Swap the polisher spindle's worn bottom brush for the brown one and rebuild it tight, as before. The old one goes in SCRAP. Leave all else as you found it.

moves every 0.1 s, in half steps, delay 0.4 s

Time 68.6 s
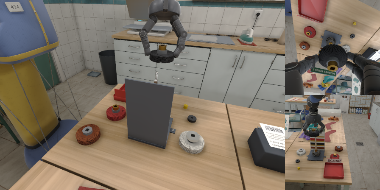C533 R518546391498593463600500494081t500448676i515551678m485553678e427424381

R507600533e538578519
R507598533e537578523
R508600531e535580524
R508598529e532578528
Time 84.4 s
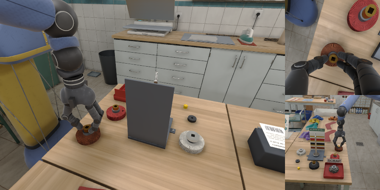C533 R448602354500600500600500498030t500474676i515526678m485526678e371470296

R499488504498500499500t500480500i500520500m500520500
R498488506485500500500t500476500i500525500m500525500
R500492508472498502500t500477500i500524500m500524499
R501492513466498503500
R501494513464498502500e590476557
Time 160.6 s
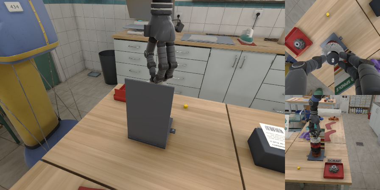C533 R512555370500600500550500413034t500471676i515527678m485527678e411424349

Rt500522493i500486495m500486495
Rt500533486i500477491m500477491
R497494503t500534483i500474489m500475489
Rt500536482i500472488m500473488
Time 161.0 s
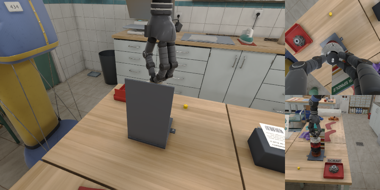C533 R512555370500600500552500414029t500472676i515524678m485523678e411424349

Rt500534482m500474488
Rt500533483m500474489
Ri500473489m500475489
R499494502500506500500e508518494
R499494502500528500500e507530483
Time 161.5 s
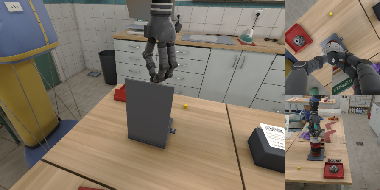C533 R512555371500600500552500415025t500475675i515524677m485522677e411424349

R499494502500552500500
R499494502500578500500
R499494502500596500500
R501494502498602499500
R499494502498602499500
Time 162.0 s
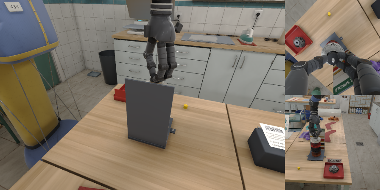C533 R512555371500600500539500408025t500475675i515524677m485522677e411428346

R499494502500602500500
R499494502500602500500
R499494502498602499500i500472488m500474489e508534488
R499494502499600498500
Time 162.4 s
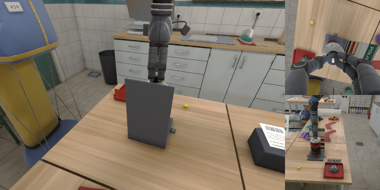C533 R512555371500600500470500405025t500475675i515524677m485522677e411435340

R499494502499600498500
R498494501500600500500e507532491
R498494501500598500500
R497494503498598499500
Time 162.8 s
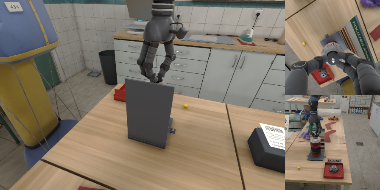C533 R513555370500600500412500452025t500475675i515524677m485522677e412442336

R497494503498598499500e506528493
R497494503498598499500
R497494503498598499500
R497494503500598500500e504526493
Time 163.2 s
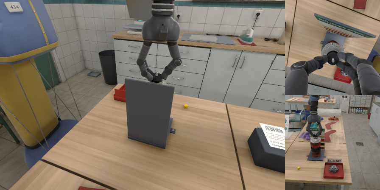C533 R513555370500600500403500524025t500475675i515524677m485522677e412448334

R497494503501598498500
R497494503498598499500
R496494505498598499500e508522500
R496494505498596499500
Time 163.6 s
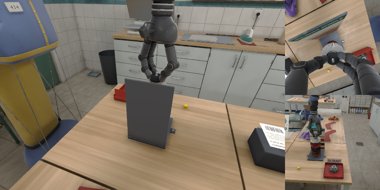C533 R513555370500600500445500583025t500475675i515524677m485521677e412453331

R496494505498594499500e506512502
R496494505498594499500e509504507
R496494505498594499500e507502506
R496494505500594500500e509504507
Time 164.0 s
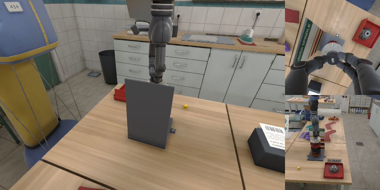C533 R512555369500600500516500599025t500475675i515524677m485521677e412457330

R496494505500594500500e505504504
R496494505498594499500e509504507
R498494506498594501500e508504509
R498494506500594500500e509504507
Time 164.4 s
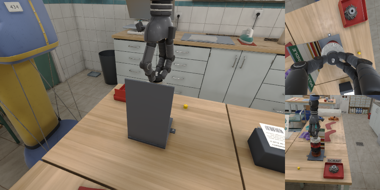C533 R512555370501600500576500564025t500475675i515523677m485522677e412457329

R498494506500588500500t500523490i500481493m500483493e506496508
R498494506500576500500t500506498i500495499m500496499e507492510
R498494506500550500500t500499500i500501500m500501500
R499494504500500500500t500498500i500502500m500502500
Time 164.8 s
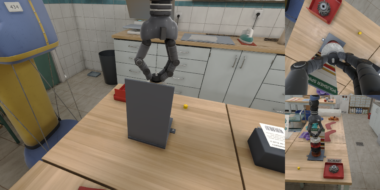C533 R512555370500600500600500498025t500475675i515523677m485522677e412457330

R499496504500454500500t500497500i500503500m500502500
R499496502499424502500t500497500m500502500
R498496501499408502500i500502500m500502500e504488509
R498496501502402501500t500499500
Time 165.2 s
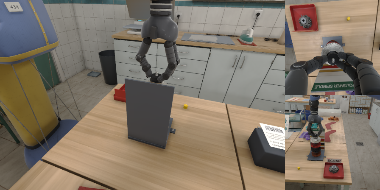C533 R512555370500600500589500454029t500473676i515526678m485524677e412456330

R498496499502404501500e500482508
R499498498500402500500t500499500i500501500m500503500
R499496502500402500500t500498500i500502500
R499498502500404500500m500503500e504482514
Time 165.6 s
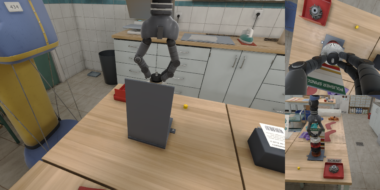C533 R512555370500600500599500512035t500470676i515528678m485527678e412452331

R499496502500404500500t500498501
R499494502500402500500
R499496502500404500500e507478519
R499496502500404500500
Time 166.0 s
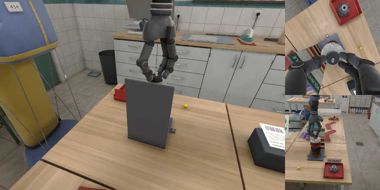C533 R512555370500600500565500576038t500469676i515530678m485529678e412447333

R499496504500402500500
R499496504500400500500e507478521
R499496502500400500500
R499496504502400501500
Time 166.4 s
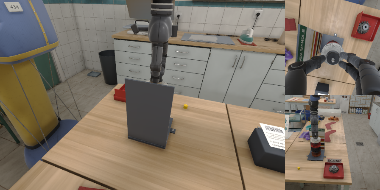C533 R513555370500600500498500600041t500467677i515530678m485530678e411441336

R499496502500400500500e505474524
R499496504500400500500
R498494506500398500500
R497496503500398500500e506474529
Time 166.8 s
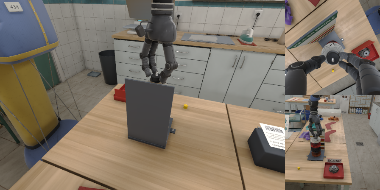C533 R513555370500600500429500571041t500467677i515530678m485530678e411435340

R499496504500396500500
R499496504502396501500
R497496503502400501500e507474533
R497496503500404500500t500501500e505482524
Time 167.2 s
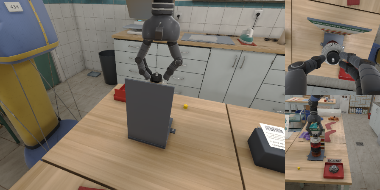C533 R513555370500600500400500502041t500467677i515530678m485530678e411428346

R497496503500416500500t500509500i500492501m500492501e504504501
R497498503500432500500t500505499i500497500m500497500e504528478
R498498501500454500500t500518494i500486496m500486496e505532476
Rt500499500i500499500m500495500
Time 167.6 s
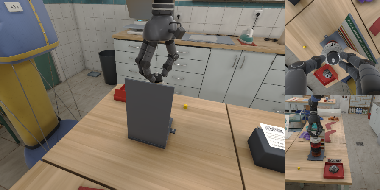C533 R512555370499600500427500432041t500467677i515530678m485530678e411421353

R497496503500496500500t500501500i500499500m500500501
Rt500517494i500488497m500489497
Rt500533485i500476491m500477491
R499498502500516500500t500538480i500470487m500471487e507522490
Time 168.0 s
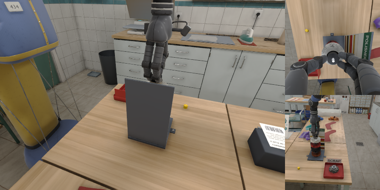C533 R513555371500600500463500407027t500474676i515524677m485523677e411424349

R498498501500538500500
R498496501500562500500t500537481i500469487m500470487
R498496501498584499500t500537480
R498498501498600499500
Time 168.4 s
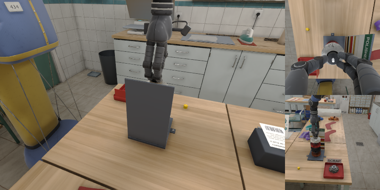C533 R512555371500600500462500407024t500476675i515524677m485523677e411425348

R498498501500602500500
R498498501500602500500
R498498501498602499500e507538483
R497498503498604499500
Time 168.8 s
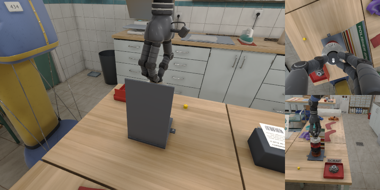C533 R513555371500600500421500438024t500477675i515523677m485522677e411432343

R497498503498604499500
R497498503500602500500e508536488
R497498503500598500500
R497500503498598499500
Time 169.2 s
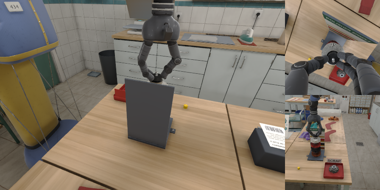C533 R513555370500600500401500511024t500477675i515523677m485522677e412439338

R497500503498598499500e507532491
R496500505500598500500
R496500505500598500500
R496500505498598499500e507528496
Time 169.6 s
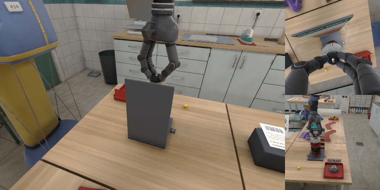C533 R513555370500600500435500576024t500477675i515523677m485522677e412446334

R496500505498596499500
R498500506498598499500
R498500506500590500500e508512502
R498500506500574500500e504488509
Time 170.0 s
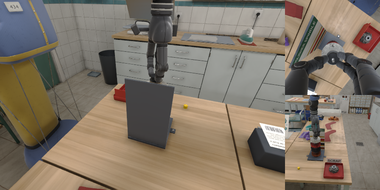C533 R512555369500600500503500600024t500477675i515523677m485522677e412451332

R498500506500550500500e505484512
R499500504500524500500
hold
hold
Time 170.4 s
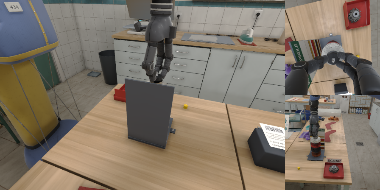C533 R512555369500600500566500575024t500476675i515523677m485522677e412452332

R501494504t500531485i500475490m500476490e505492510
R501486504t500512496i500490497m500490497e504476516
R501462504498500499500t500499500i500501500m500501500e500454523
R502434507t500498500i500502500m500502500e497434532
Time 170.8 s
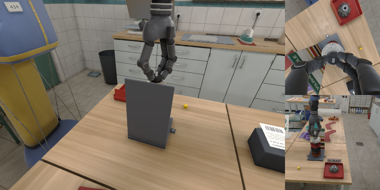C533 R512555370500600500577500564024t500477675i515523677m485522677e412450332

R514422516500504500500t500495500i500504500m500506500e507444541
R530438527500510500500t500492501i500508501m500509501e524460555
R551470542501514498500t500493501e541476568
R561502549501518498500t500501501i500499500m500499500e554506567
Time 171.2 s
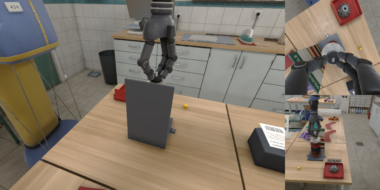C533 R512550370500600500577500564022t500477675i515522677m485521677e411440336

R559538548501520498500t500509498i500492498m500492498
R551566542501520498500t500502500i500497500m500498500
R544580535499520496500t500508498i500493499m500494499
R543584537499520496500t500519493i500485496m500485496
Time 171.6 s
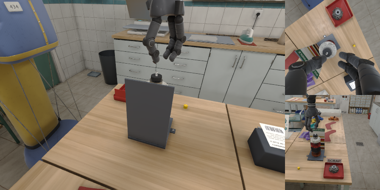C533 R520540377501600501582499558038t500469676i515530678m485530678e417434349

R543586539501520496500t500504500i500497500m500497500e550572537
R545588540501520496500t500491503i500506502m500506502e547572540
R545586540500520494500i500510503e545576540
R543586537500522494500e544580544
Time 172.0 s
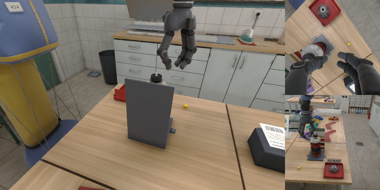C533 R532555385501600501590499544022t500478675i515522677m485523677e428447357

R543584537499522496500t500497501
R543584537499520496500
R541584537499518496500
R538578534499518496500
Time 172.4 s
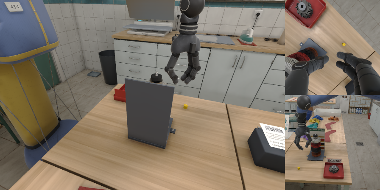C533 R542575394503600501596497529027t500475676i515524678m485524678e437462367

R524562524499512496500
R509544511
R499520502
R498502501501500498500
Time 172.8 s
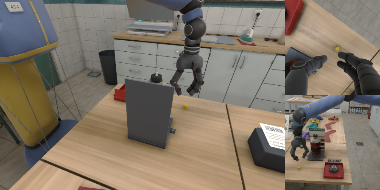C533 R552594401504600501599496514030t500473677i515525678m485525678e445479380

hold
hold
R497516503e506518516
R497534503e507532521
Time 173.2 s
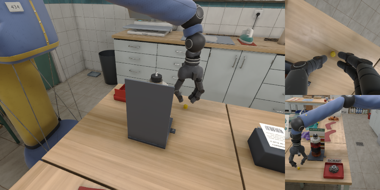C533 R555602403506600500599494511030t500473677i515525678m485525678e446484381

R497540503e507536521
R499532502t500504500i500496500m500496500
R498520501t500512500i500488500m500489500
R498506501t500512500m500488500
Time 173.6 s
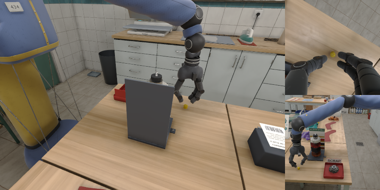C533 R554605404506600501599494511030t500473677i515525678m485525678e446486382

R498500501t500503499i500497499m500498499
R498502501t500505498i500495498m500496498
Rt500508497i500493498m500494498
hold
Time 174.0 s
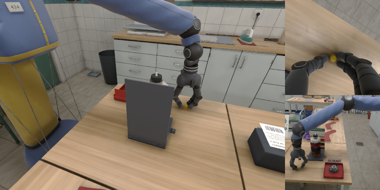C533 R555611404506600501599494511016t500480677i515519678m485519678e447489383

hold
Rm500494498
R498496501i500495498
R498480501
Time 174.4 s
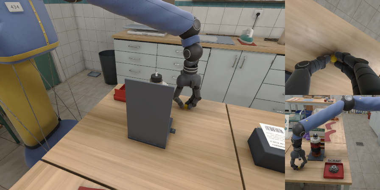C533 R555611403506600501599494511008t500484676i515514678m485515677e447489383

R496456501
R486426498
R473406494
R458400486e476434452
R447404483e470432446
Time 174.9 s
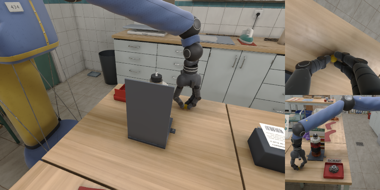C533 R555609403506600501599494511008t500484676i515514678m485515677e446486382

R443404482e466436444
R442408483e464440450
R443406482e463442454
R443406482e463446456
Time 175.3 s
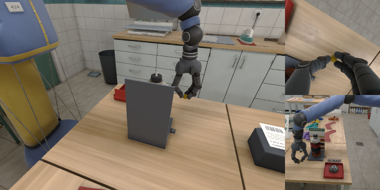C533 R548590401507600500599493511008t500484676i515514678m485515677e440470368

R443408475e460448457
R441412466e454448456
R438420453
R441426446e448450456
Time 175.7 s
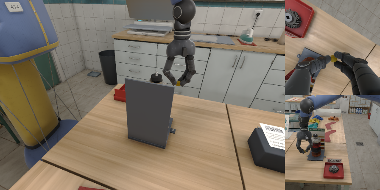C533 R536570396507600500599493511008t500484676i515514678m485515677e430456355

R442434435e444440463
R445442432e445454461
R453458441e455480462
R464476452e469494470
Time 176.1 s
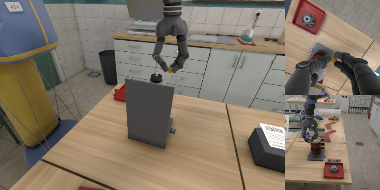C533 R523553387507600501599493511008t500484676i515514678m485515677e418444343

R479500471499502502500
R488520490
R494518498
hold
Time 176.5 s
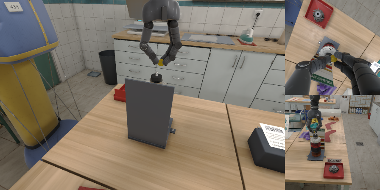C533 R513542373507600501599493511008t500484676i515514678m485515677e406436334

hold
hold
hold
R499502504
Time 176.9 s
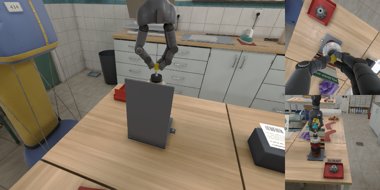C533 R511545370506600501599494510008t500484676i515514678m485515677e406438332

R499506502
R499506502
R498506501
R497506503
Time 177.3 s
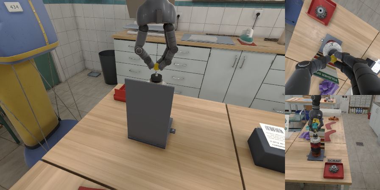C533 R511545370506600501599494510008t500484676i515514678m485515677e406438332

R497506503
R499506504
R499508504
R499508502
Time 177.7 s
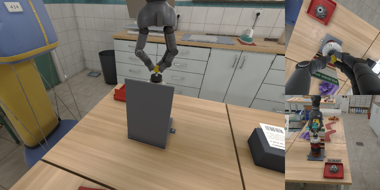C533 R511547370506600501599494510008t500484676i515514678m485515677e406439332

R498506501
hold
R497502503
R499498504
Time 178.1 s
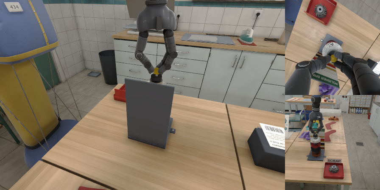C533 R511550370506600501599494510008t500484676i515514678m485515677e406440331

hold
hold
hold
R498498501
hold
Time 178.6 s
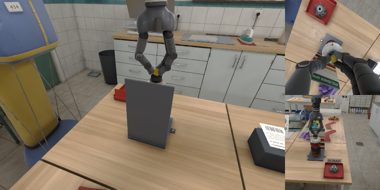C533 R511550370506600501599494510007t500484676i515514677m485515677e406441331

Rt500504498i500497499m500497499
R497496503t500501500i500499500m500499500
Rt500499500i500501500m500501500
Rt500498500i500503500m500503500
Rt500496500i500504500m500504500
Rt500497500m500503500
Ri500502500
Rt500499500i500502500
R499492504t500499500i500502500
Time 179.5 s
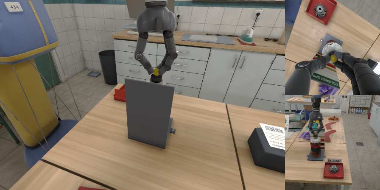C533 R511550370506600501599494510012t500482676i515516678m485517677e406440331

R499478504t500499500m500501500
R501464502t500499500
R508460502i500501500
R515466504
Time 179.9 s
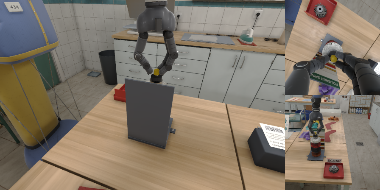C533 R511549370506600501599494510017t500479676i515519678m485519678e406440331

R527482506
R532498505
R520512504
R505518504
